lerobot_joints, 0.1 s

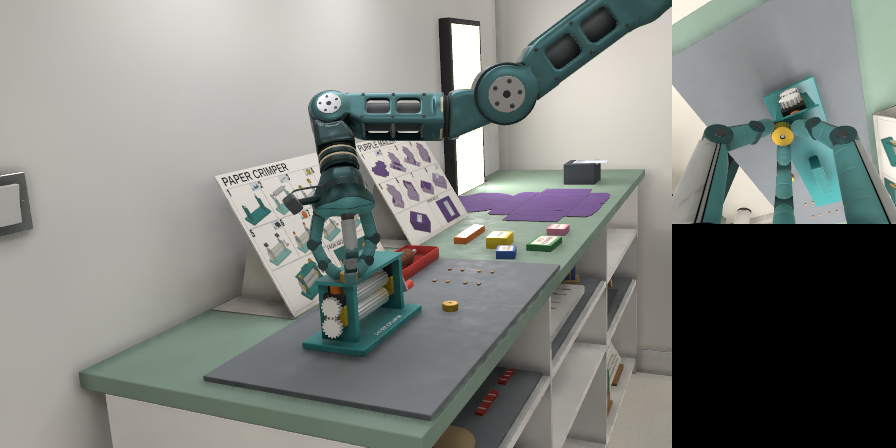R joints 3 48 46 39 -102 82, 608 36 995, 0 -1 -100, 18 -98 1, 25, tips 0 -22 151, 16 9 150, -18 10 151. Torso joints 812. Base. Camera 561 1089 1277, 6 -98 -19, -100 -4 -7
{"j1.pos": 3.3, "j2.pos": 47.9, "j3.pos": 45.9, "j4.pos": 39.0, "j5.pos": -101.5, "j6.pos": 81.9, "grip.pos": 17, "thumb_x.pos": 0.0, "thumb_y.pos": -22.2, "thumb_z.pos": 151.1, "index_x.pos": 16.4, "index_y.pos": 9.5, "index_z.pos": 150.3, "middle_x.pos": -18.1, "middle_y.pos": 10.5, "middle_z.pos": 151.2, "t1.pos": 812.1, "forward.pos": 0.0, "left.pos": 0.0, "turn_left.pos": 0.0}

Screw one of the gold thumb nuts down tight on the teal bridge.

{"j1.pos": 3.3, "j2.pos": 49.3, "j3.pos": 43.3, "j4.pos": 38.8, "j5.pos": -103.5, "j6.pos": 77.7, "grip.pos": 5, "thumb_x.pos": 0.0, "thumb_y.pos": -5.1, "thumb_z.pos": 142.6, "index_x.pos": -3.3, "index_y.pos": -2.1, "index_z.pos": 138.3, "middle_x.pos": 3.4, "middle_y.pos": -2.1, "middle_z.pos": 138.2, "t1.pos": 812.0, "forward.pos": 0.0, "left.pos": 0.0, "turn_left.pos": 0.0}
